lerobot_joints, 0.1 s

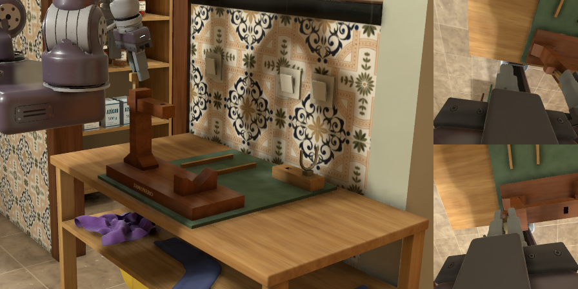R joints -44 12 26 104 -22 28 62, 373 55 1151, 26 0 -97, 1 -100 0, 11. L joints 1 17 -1 125 0 39 -3, 384 197 1186, 0 0 -100, -2 -100 0, 0. Torso joints 878. Base. Camera -572 -1383 1445, 62 74 -27, 77 -64 3
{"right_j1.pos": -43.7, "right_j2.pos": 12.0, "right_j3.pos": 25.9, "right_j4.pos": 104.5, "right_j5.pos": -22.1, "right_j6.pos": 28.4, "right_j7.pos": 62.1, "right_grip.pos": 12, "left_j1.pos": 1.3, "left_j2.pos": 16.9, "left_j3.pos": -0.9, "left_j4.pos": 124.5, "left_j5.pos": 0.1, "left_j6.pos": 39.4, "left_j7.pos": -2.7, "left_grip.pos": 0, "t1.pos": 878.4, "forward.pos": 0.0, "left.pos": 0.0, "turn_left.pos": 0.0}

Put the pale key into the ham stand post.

{"right_j1.pos": -43.7, "right_j2.pos": 13.4, "right_j3.pos": 27.4, "right_j4.pos": 103.9, "right_j5.pos": -23.8, "right_j6.pos": 26.3, "right_j7.pos": 63.9, "right_grip.pos": 0, "left_j1.pos": 1.4, "left_j2.pos": 17.0, "left_j3.pos": -0.9, "left_j4.pos": 124.4, "left_j5.pos": 0.1, "left_j6.pos": 39.5, "left_j7.pos": -2.8, "left_grip.pos": 1, "t1.pos": 878.3, "forward.pos": 0.0, "left.pos": 0.0, "turn_left.pos": 0.0}
